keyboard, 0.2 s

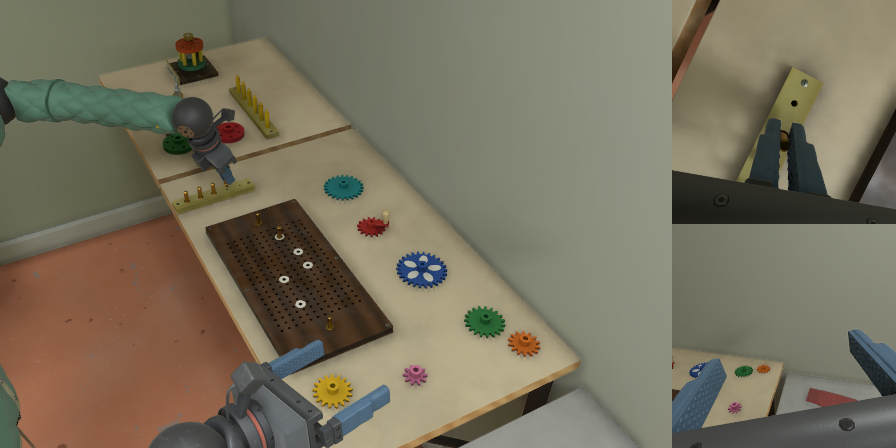R 16 696 539, 78 7 63, 62 -25 -74, 110. L -250 1069 1406, 25 94 23, 67 0 -74, 9. Base. Camera 1121, 1 65 76, 100 -1 0

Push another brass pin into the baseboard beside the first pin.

L> d7 r34 s8 e2 x9
